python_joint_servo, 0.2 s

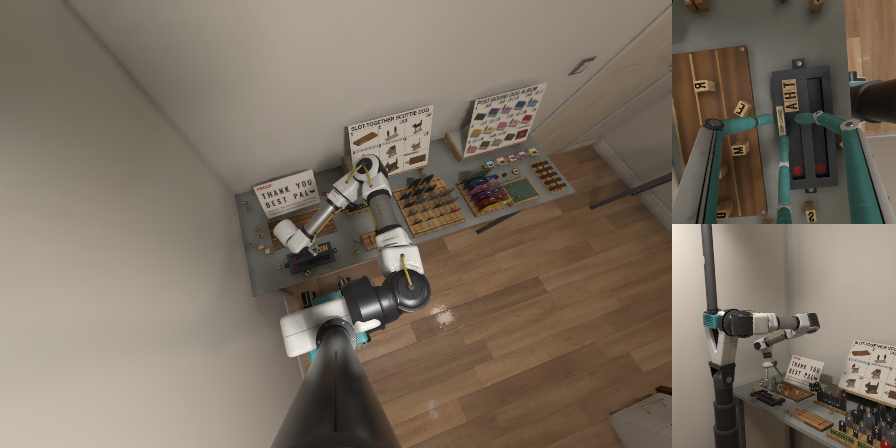R joints 87 13 -120 124 75 -78 -29, 349 4 56, 0 -22 -98, -81 58 -13, 35, tips 0 -25 199, 22 13 199, -17 10 198. Torso joints 481. Base. Camera 30 -23 1140, 34 -11 -93, -31 -95 0
arm.servo_j([1.526, 0.221, -2.092, 2.164, 1.311, -1.370, -0.506])
arm.gripper.move(0.035)
arm.move_thumb(0.000, -0.025, 0.199)
arm.move_index(0.022, 0.013, 0.199)
arm.move_middle(-0.017, 0.010, 0.198)
torso.move(0.481)
base.move(0.000, 0.000, 0.000)

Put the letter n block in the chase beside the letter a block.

arm.servo_j([1.521, 0.144, -2.008, 1.997, 1.358, -1.360, -0.344])
arm.gripper.move(0.040)
arm.move_thumb(0.000, -0.026, 0.199)
arm.move_index(0.024, 0.014, 0.199)
arm.move_middle(-0.022, 0.012, 0.199)
